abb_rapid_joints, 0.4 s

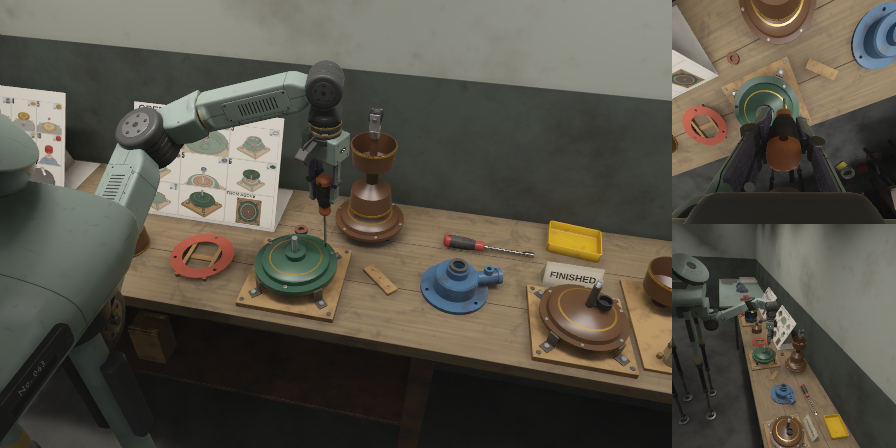R joints -9 112 75 84 69 106 122, 644 -316 262, 1 0 -100, -39 -92 -1, 30. Torso joints 594. Base. Camera -224 -529 934, 74 16 -65, 22 -98 1
MoveAbsJ [-8.8,111.9,74.9,84.2,69.3,106.2,121.7], vmax, fine, tool0;
g_MoveTo 30.4;
Set_torso [594.1];
Set_base [0.0,0.0,0.0];

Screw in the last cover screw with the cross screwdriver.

MoveAbsJ [-13.9,117.3,77.7,90.5,62.0,100.6,65.3], vmax, fine, tool0;
g_MoveTo 21.4;
Set_base [0.0,-0.2,0.0];
